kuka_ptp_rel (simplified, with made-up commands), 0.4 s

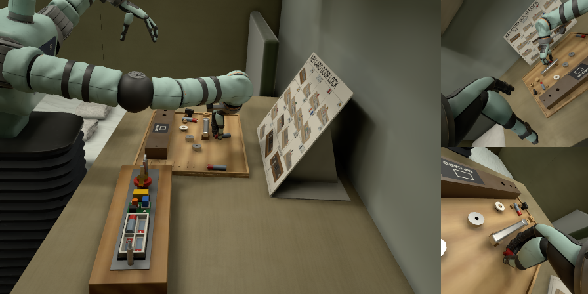R joints 88 32 -63 45 -93 92 76, 627 -71 841, -1 0 -100, -20 98 0, 9, tips 13 27 105, 20 49 106, 5 49 105. L joints 138 78 -82 139 127 -101 123, 383 132 1084, 0 0 -100, -100 0 0, 81, tips 13 10 103, 18 -89 104, 3 -90 105. Torso joints 167. Base. Camera 474 -1218 1327, 13 90 -41, 99 -12 5

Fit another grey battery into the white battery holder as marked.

R: PTP_REL {A1 1.82, A2 1.59, A3 0.08, A4 2.17, A5 0.13, A6 1.49, A7 1.66}
R: GRIP(0.0)
L: PTP_REL {A1 0.08, A2 0.05, A3 0.02, A4 0.10, A5 0.07, A6 -0.02, A7 0.07}
